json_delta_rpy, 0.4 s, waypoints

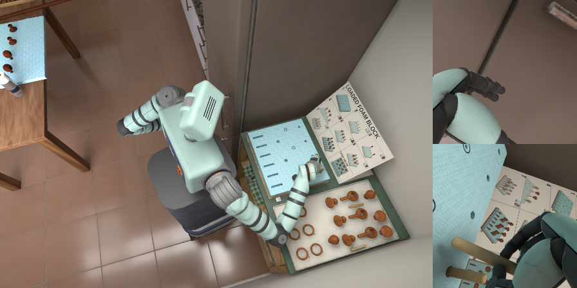R 533 -259 957, 50 -32 -81, 57 82 3, 2, tips 15 27 90, 16 47 91, 6 38 54. L 83 384 692, 17 29 -94, -98 8 -16, 81, tips 13 10 103, 18 -89 104, 3 -90 105. Base. Camera -73 -481 2216, 15 39 -91, 90 -43 -3

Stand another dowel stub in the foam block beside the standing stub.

{"right": {"position": {"x": 32.0, "y": 56.5, "z": -1.9}, "rotation": {"roll": -10.5, "pitch": -15.9, "yaw": 20.1}, "grip": 0.00, "thumb": {"thumb_x": 0.3, "thumb_y": 4.4, "thumb_z": -1.6}, "index": {"index_x": 0.9, "index_y": -4.3, "index_z": -1.9}, "middle": {"middle_x": 0.0, "middle_y": 0.1, "middle_z": -0.5}}, "left": {"position": {"x": -0.1, "y": 0.1, "z": -0.1}}}
